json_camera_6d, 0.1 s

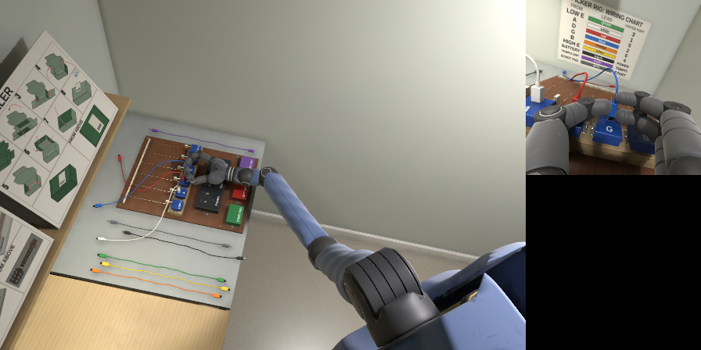R -325 -39 1754, -98 -18 6, 19 -92 34, 5, tips 0 -14 158, 15 12 160, -15 14 160. Base. Camera 1557, 12 -54 -83
{"arm": {"position": [-0.325, -0.039, 1.754], "rotation": [0.008, -0.345, -0.939, 0.190, -0.921, 0.340], "gripper": 0.005, "thumb": [0.000, -0.014, 0.158], "index": [0.015, 0.012, 0.160], "middle": [-0.015, 0.014, 0.160]}, "base": [0.000, 0.000, 0.000]}

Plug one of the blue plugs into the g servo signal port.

{"arm": {"position": [-0.326, -0.037, 1.753], "rotation": [0.010, -0.345, -0.939, 0.191, -0.921, 0.340], "gripper": 0.000, "thumb": [0.000, -0.008, 0.155], "index": [0.015, 0.008, 0.157], "middle": [-0.015, 0.007, 0.157]}, "base": [0.000, 0.000, 0.000]}
